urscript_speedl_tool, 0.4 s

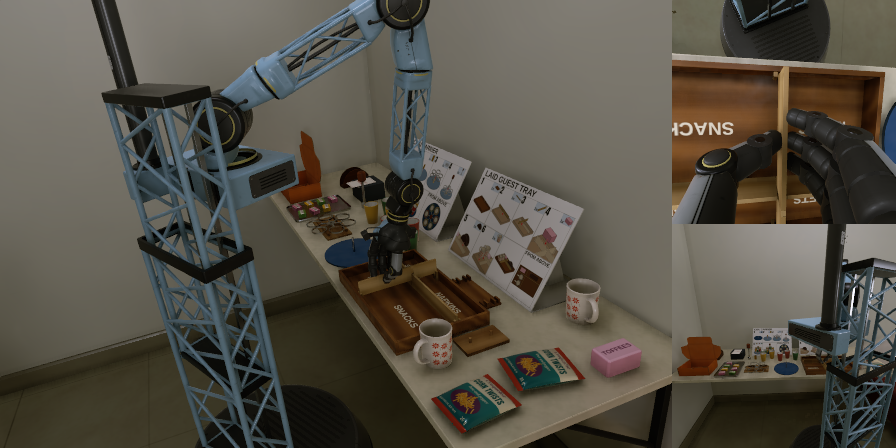R 54 747 1292, -25 97 5, -30 -13 95, 0, tips 0 -13 175, 30 10 177, 0 10 178, -30 10 178. Base. Camera 822, -5 40 91, 99 12 0

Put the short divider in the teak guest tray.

speedl(in_tool([0.003, -0.007, 0.004, 0.00, 0.00, 0.00]), a=5)
rq_move(255)
set_thumb([0.000, 0.000, 0.000])
set_index([0.000, 0.000, 0.000])
set_middle([0.000, 0.000, 0.000])
set_ring([0.000, 0.000, 0.000])
set_base([0.000, 0.000, 0.000])
